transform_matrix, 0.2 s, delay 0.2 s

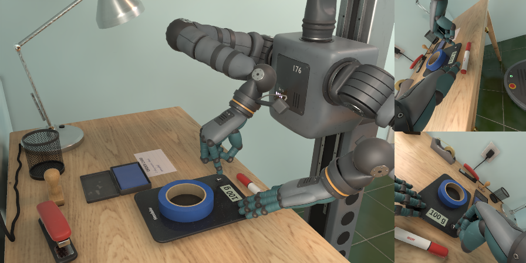R 332 64 45, 0 0 -100, 100 0 0, 0, tips 21 44 81, 18 48 125, 6 44 74, -10 40 66, -22 39 60. L 262 251 -1, 2 -2 -100, -62 79 -3, 31, tips 56 -104 74, 26 -143 98, 5 -156 98, -18 -145 97, -40 -124 84. Camera 670 705 478, -37 -83 -42, -92 40 0
right matrix: -0.001 1.000 -0.001 0.332 1.000 0.001 -0.002 0.064 -0.002 -0.001 -1.000 0.045; gripper: 0.000; thumb: 0.021 0.044 0.081; index: 0.018 0.048 0.125; middle: 0.006 0.044 0.074; ring: -0.010 0.040 0.066; little: -0.022 0.039 0.060
left matrix: -0.788 -0.616 0.020 0.262 -0.616 0.787 -0.020 0.251 -0.004 -0.028 -1.000 -0.001; gripper: 0.031; thumb: 0.056 -0.104 0.074; index: 0.026 -0.143 0.098; middle: 0.005 -0.156 0.098; ring: -0.018 -0.145 0.097; little: -0.040 -0.124 0.084

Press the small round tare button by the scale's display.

right matrix: 0.000 1.000 -0.002 0.333 1.000 0.000 0.000 0.064 0.000 -0.002 -1.000 0.044; thumb: 0.021 0.045 0.081; index: 0.017 0.048 0.124; middle: 0.006 0.043 0.075
left matrix: -0.789 -0.615 -0.001 0.262 -0.615 0.789 -0.001 0.251 0.002 0.000 -1.000 -0.007; gripper: 0.028; index: 0.027 -0.144 0.095; middle: 0.004 -0.151 0.104; ring: -0.018 -0.144 0.098
